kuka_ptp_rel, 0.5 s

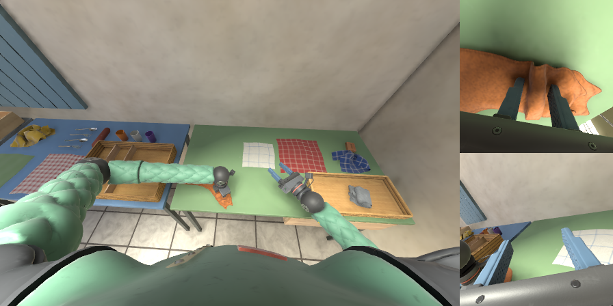R joints -25 43 -14 128 -157 0 -161, 535 -229 1029, 83 55 -3, 54 -82 -20, 70. L joints 50 35 -98 113 46 -77 27, 499 44 816, 1 0 -100, -85 -53 -1, 35. Torso joints 916. Base. Head 0 52. Camera 133 -2 1668, 61 0 -79, 0 -100 0

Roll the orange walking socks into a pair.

L: PTP_REL {A1 0.28, A2 0.30, A3 0.27, A4 -0.43, A5 0.61, A6 0.20, A7 -0.81}
L: GRIP(13.3)
